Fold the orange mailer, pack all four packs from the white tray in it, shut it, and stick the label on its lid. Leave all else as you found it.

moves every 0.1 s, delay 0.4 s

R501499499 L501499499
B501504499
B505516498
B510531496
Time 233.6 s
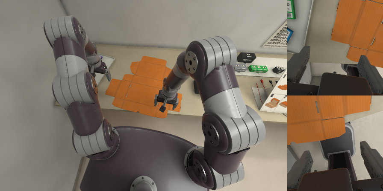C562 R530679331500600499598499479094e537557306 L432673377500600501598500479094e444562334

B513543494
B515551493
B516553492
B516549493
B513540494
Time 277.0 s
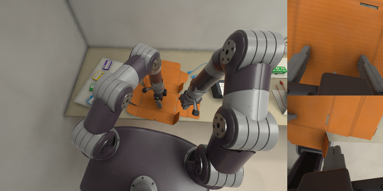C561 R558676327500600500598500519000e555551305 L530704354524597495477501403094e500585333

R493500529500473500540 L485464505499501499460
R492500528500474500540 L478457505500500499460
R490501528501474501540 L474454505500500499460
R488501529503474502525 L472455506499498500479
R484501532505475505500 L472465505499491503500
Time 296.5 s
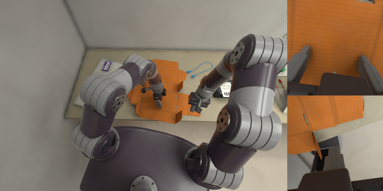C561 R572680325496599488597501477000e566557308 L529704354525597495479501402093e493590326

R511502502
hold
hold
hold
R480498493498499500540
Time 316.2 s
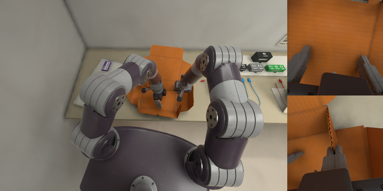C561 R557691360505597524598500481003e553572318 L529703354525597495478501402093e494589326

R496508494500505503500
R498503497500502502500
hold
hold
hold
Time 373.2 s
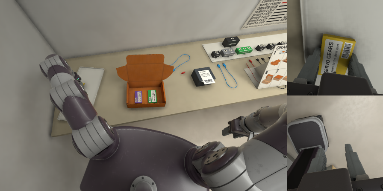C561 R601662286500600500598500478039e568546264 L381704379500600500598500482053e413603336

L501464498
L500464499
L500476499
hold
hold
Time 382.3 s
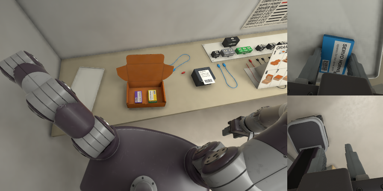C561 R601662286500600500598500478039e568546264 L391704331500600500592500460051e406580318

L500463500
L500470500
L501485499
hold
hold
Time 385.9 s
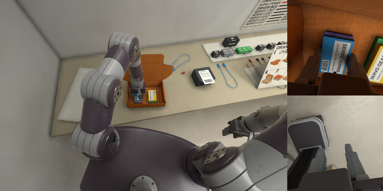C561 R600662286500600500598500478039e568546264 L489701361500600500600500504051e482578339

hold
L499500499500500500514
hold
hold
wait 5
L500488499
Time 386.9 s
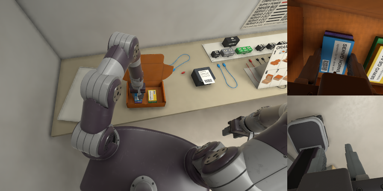C561 R600662286500600500598500478039e568546264 L489701361500600501600500504051e482578339

L500467499
L499452499
L499447499
L493453492
L484462480
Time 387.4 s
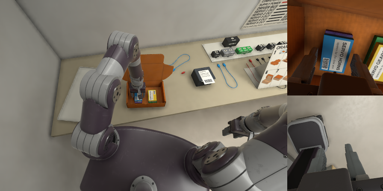C562 R600662286500600500598500478039e568546264 L489698360500600501600500504065e482577338

L476469472
L472471470499501500500
L469474470499505500500
L465478471499511501500
L463481472499515501500
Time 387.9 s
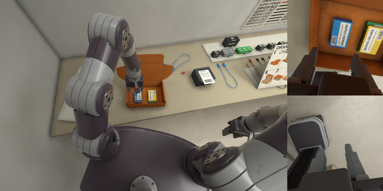C561 R600662286500600500598500478039e568546264 L485674355500600501600500504065e477556326

L462482473499516501500
L470486479499512501500
L485493489499506501500
L495498496
hold
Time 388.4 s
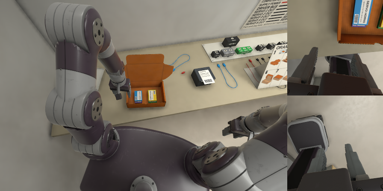C561 R600662286500600500598500478039e568546264 L468662340501600501599500487065e465543312

hold
B501500504
B502498518
B504497536
B506496551
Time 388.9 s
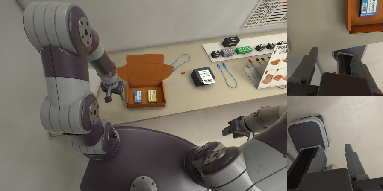C561 R600662286500600500598500478039e568546264 L462659336500600500598500479065e461539306

B507495559
L500500501 B507494560
B506495553
B505497539
B502498520
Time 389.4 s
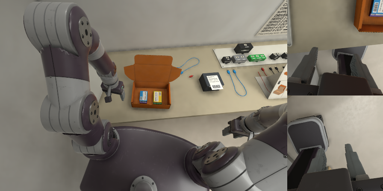C561 R600662286500600500598500478039e568546263 L462659336500600500598500479065e462539307

hold
hold
hold
hold
hold
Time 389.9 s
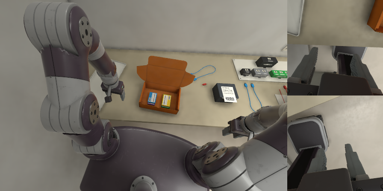C562 R600662286500600500598500478039e568546264 L462660336500600500598500479065e461540306

R488499522503500503462e505497510 L514490518503501492460e500500499
R477499543507499507500e509494521 L528480537506501484460e499498497
R473499552508498508500e510495525 L534475546508501480460e496500499
R473499553509499508500e507498525 L534475547508502479475e496504503
R473498552510499508500e503502522 L533479548508503480500e497508511
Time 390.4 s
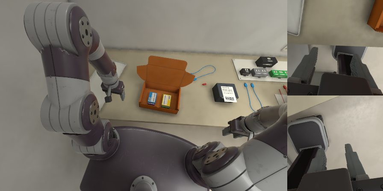C561 R600662287500600501598500478039e568546264 L463659337501600500598499479063e461540307

R473497552510499509500e499507519 L531484549509503481500e498511520
R473496552510499509500 L530490551510503482500
R473497551510499509500 L530494552510504483500
R479497546509498507500 L529495552510504484500
R487498539509497505500 L527495549509503485500
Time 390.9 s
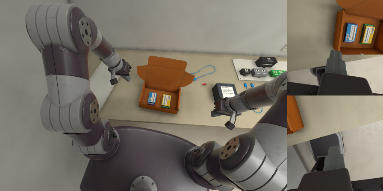C561 R586662314487598514597516481000e571545277 L480648361534593513592471473000e460541308

R495498530509496502500 L517496531506502490500
R502499523509496500500
R505499520509495499500
R506499519508495498500
R506500520508495498500
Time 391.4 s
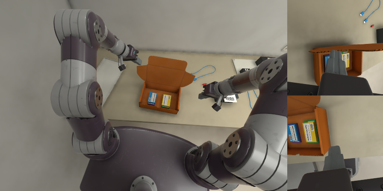C562 R576661338475593527595529488000e570550286 L495645387558578522579452461000e460552323

R506501521508495498500
R506500521508495498500
R505499520507495498500 L500499499
R505499519507495498500
R505499518507496498500
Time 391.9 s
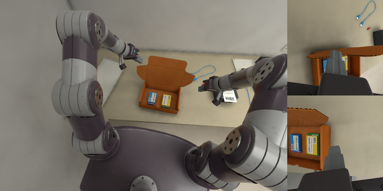C561 R579662349474589537596527501000e572555289 L495645388560577523578452460000e460553325

R504500511505498499500
hold
hold
hold
hold
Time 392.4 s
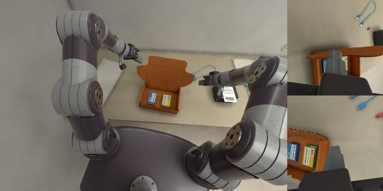C562 R581662360474585545596523512000e574560293 L495645388560577523578452460000e460553325

R494499515501498503500 L511499496500501498500
R488499529502496506500 L521499494500501497500
R487500523502496507500 L520499494
R489500507502497506500 L514499496
R491498495 L506498496
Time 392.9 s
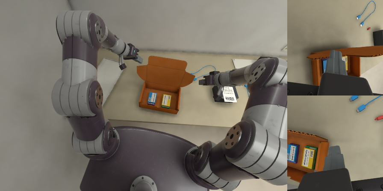C561 R582662361473584546596524513000e574561293 L496645388560577523578451460000e460553325

R493497489501499502500 L501498497
R492498487 L500499498
R491499486500499502500
R489498485500499503500
R486497484501498504500
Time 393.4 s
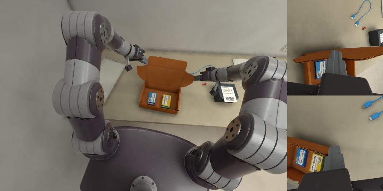C562 R576662367463581547593532518000e575565298 L503645386562575523577450460000e463553323

R480497485502497507500 L502500498500501499500
R474498486502496509500
R470498491501496509500 L504501497
R470499496501496508500
R472500503501497505500
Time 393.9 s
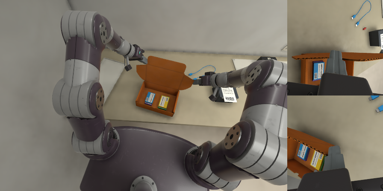C562 R572662359459579547591535521000e574563293 L503644386561575523577450460000e463553324

R478500507
R500499499
R525499490500501498500
R543499490498505491500
R547496496496509485500 L497499499500500501500
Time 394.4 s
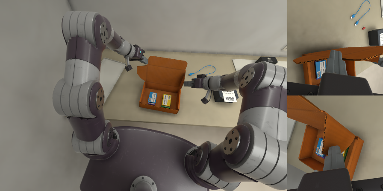C561 R558662358448572546585545527000e571564293 L503645386562575523576449459000e463553324

R532484510495510490500 L478499503501498505500
R513471523495511499500 L458499508503495510500
R503466529495511504500 L449499511503494512500
R499467527495510506500 L453500510503495511500
R484478521498504510500 L470507505503499508500
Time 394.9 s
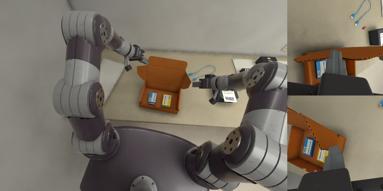C561 R573660356462580547592534518000e572562290 L502645386561576523577450459000e463553324

R469491514501498513500 L488514501503503505500
R476498507502497509500 L497518499503505504500
L499518499503506503500
L499517498504506503500
R500498498 L498517498504505503500
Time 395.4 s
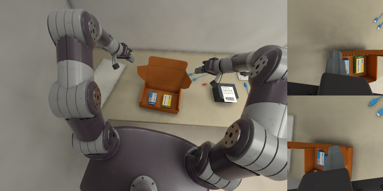C562 R570646370459579546589545502000e572556294 L482647391546583530586466462000e457551322

L498517498504505502500
L498516498503505502500
L499510499
hold
hold
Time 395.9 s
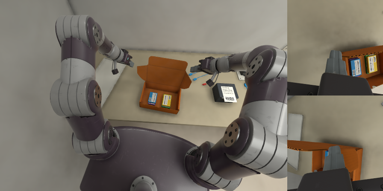C562 R566646371454576546587550505000e571557296 L481657391545584531583474451000e457557326

hold
hold
R493500500 L508499500500502497500
R487500501501499501500 L516499500499503495500
R486499502 L516499498499503494500
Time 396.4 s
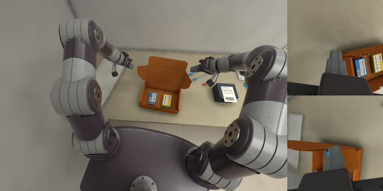C562 R566646371454576546586550505000e571557295 L481661390545584531582476448000e457560328

R488499501 L512499495499502495500
R493499500 L505499491499501496500
L501498488
L501498486500501499500
L502498484500501498500
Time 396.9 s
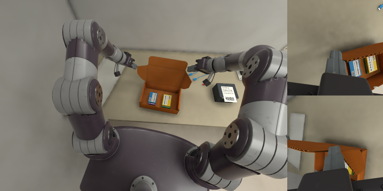C562 R561646372453575546586551506000e569557296 L486661390551581528578470445000e458561329

L503498481499501497500
L506498479499502496500
L511498477499503494500
L517498477498504492500
L523497479498504491500
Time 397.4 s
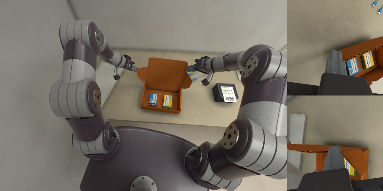C562 R561646372453575547586550506000e568557296 L487660384554580527576467444000e457560326

L526499484498504491500
Re500502501 L527500491e510503506
L523500497499501498500
L500500499
L473499501501499502500
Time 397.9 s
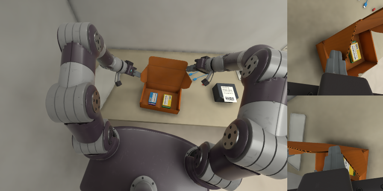C561 R561646372453575547586550506000e569557296 L494660373564574522569458441000e457559323

L457498508503495510500
R502499498 L456498515502491515500
R520499494499502496500 L473495516496485509500
R538500490498505493500 L491492515490478499500
R539507486497508494500 L500491513487475493500
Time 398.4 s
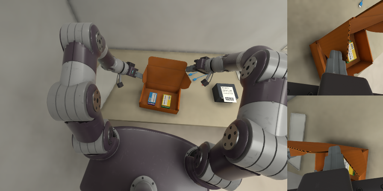C562 R560647372453575546586551506000e568558296 L493661373564573522569457441000e458560324

R530515483496511498500 L501492511487477492500
R516525479495514503500 L500494507492486495500
R507530478495515506500
R502520485497510504500
L500499499501500500500
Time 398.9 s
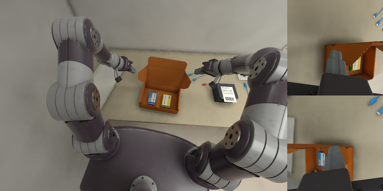C562 R573649368462579547589545497000e571557294 L484658381552580530585454474000e456556323

R500500498
R500499499500500500500
R498499501500500501500 L502498500500500499500
R487495512502497506500 L515495505499503495500
R476492521503494510500 L527492509498505490500
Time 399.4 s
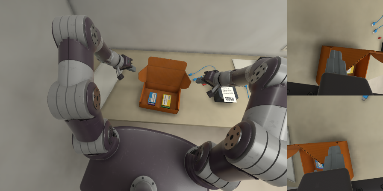C561 R577659361465580549585549480000e574560292 L485657382552580531585450483000e456555324

R476494518502495509500 L527495506498505491500
R480497509501497506500 L520498500499503494500
R482498503501498504500 L516498495499502496500
R483498502502498504500 L516498494499502496500
R483499502501498504500 L516499495500501496500
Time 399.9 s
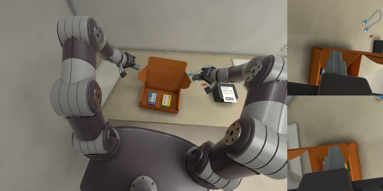C561 R570657367456575549580557485000e574562295 L492655385560575526580443481000e458557326

R483500502501498503500 L515500495500501497500
R488501497 L509501493500501498500
R494502491 L503502489
R494503486 L500503484
R494504483 L499503481
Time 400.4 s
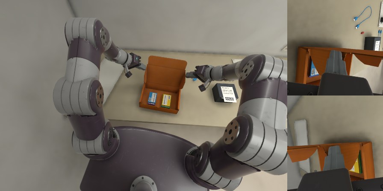C561 R561657369448571548576563488000e572564298 L501655384566571523575437479000e461559328

R493505480499499501500 L499505479
R493507478 L498507477
R492510477 L498509475
R492512476 L498511474
R492513476498499500500 L498513475498501501500
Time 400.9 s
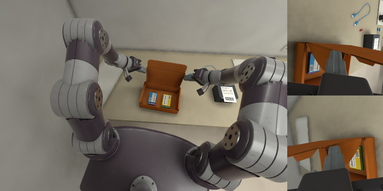C561 R559657364448570549576564490000e571563296 L501655378567570524574436478000e461558326

R492515477497500499500 L498515476
R493517478496501498500 L498517476496500503500
R493519479494501497500 L497518477495499506500
R494520480490502496500 L498520479493498509500
R494521482487503494500 L498521480492497511500
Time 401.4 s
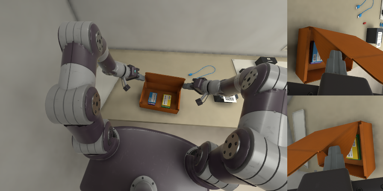C561 R556662352448570549576564489000e570563291 L499660366567570524574436479000e460558322

R495521484487503492500 L497521483491497512500
R496520485487503491500 L497520485492497513500
R497520488489503492500e493499516 L497520487493498513500e509501501
R497520489491502492500 L498520489495498511500
R498520491492502492500 L498520491497498510500
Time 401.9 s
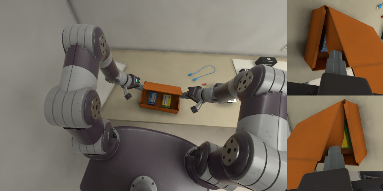C561 R554672342457581540580555476000e567563289 L497670356555581519583446489000e462559320

R499518492493502493500 L497518492497498509500
R504511494494501497500 L493510496496499506500
R511503495495500500500 L488502500495500503500
R520495496497500502500 L481495505496500500500
R525490497499499503500 L476491508497500497500
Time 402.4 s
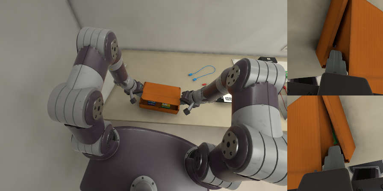C561 R553682337471592526586537464000e563564296 L495681351537592513593463497000e469562321

R529486496500499504500 L472486509498501496500
R529485496500499504500 L473485509499501496500
R519491497 L483490505
R508497499500500501500 L493497501500500499500
hold
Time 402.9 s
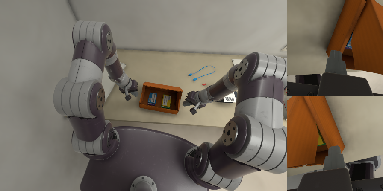C562 R562681335469593521585537462000e569563299 L486680353536593506593464500000e465561327

hold
R497490494499490495500 L504493520499505501500
R494481488499480490500 L507486541498510503500
R493477486498475488500 L507485550498512504500
R493477485498474488500 L508486548498511503500
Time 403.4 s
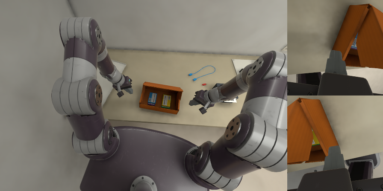C562 R568678334465592520584540463000e575561298 L480677355539592505592461500000e458559328

R494477485498474488500 L518490540498508501500
R494477485497475489500 L530495529499505499500
R495477485497475489500 L543501520500503497500
R494477486498474489500 L551506513500501495500
R487480491499474492500 L554508507500500495500
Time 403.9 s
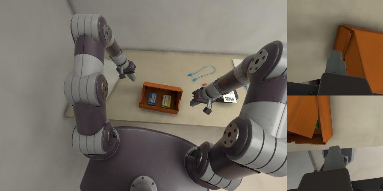C562 R566669328477597508597523497000e568551294 L484670376535594495592465485000e461561335

R481483496501473495500 L555508502500499496500
R478485499502472497500 L554509495
R478485500502472498500 L553510488
R478486499502473498500 L553511486
R478486498502473498500 L549512486
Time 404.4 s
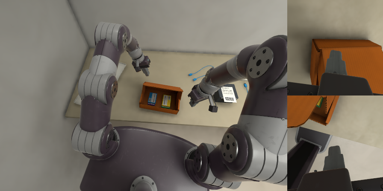C562 R561657323494600499591506542000e558542286 L508672385539591491590460482000e473571341

R477485499502472498500 L530514490
R477485500503472498500 L510518494
R476485500503473498500 L500520496
R476485501504474497500 L498520497
R477487508511482496500 L499520497
